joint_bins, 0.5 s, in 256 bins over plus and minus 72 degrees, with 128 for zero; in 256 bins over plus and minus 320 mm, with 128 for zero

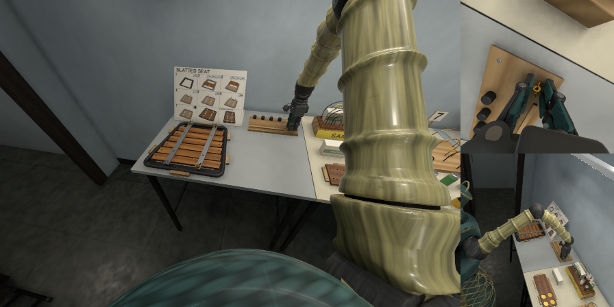R joints 132 19 -22 86 7 -43 76, 755 -596 35, 0 0 -100, -94 33 0, 22. Torso joints 562. Base. Head -18 45. Camera 128 -26 593, 67 -22 -71, -31 -95 0

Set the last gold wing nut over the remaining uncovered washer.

128 128 128 128 128 128 128 1 128 128 128 128 128 128
